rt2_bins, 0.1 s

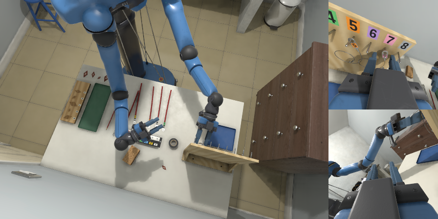R 555 -297 1082, 26 96 12, 81 -15 -57, 36. L 778 -209 1099, 44 -81 -38, -82 -54 20, 38. Base. Camera 749 -440 2101, -21 20 -96, 69 73 0

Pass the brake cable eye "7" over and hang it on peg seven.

0 128 128 128 128 128 128 48 125 132 127 128 128 128 153 128 128 128
